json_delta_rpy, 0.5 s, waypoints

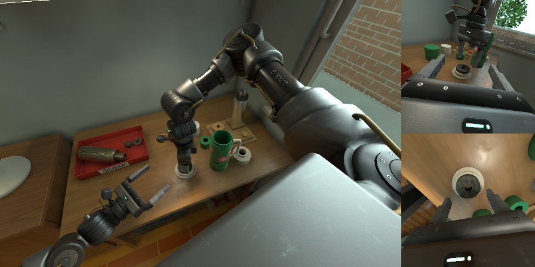R 439 -177 78, -1 0 -100, 87 -49 0, 81. L 410 -42 129, 26 -97 0, -97 -26 0, 102. Base. Camera 116 -41 661, 55 -35 -76, -54 -84 0

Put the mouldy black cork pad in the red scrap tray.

{"right": {"position": {"x": 5.7, "y": 6.4, "z": -15.7}, "rotation": {"roll": 0.3, "pitch": -0.1, "yaw": -5.6}}, "left": {"position": {"x": -0.3, "y": -0.2, "z": 0.3}, "rotation": {"roll": 0.1, "pitch": -0.1, "yaw": 0.0}}, "base": {"forward": 0.1, "left": 0.0, "turn_left": 0.0}}
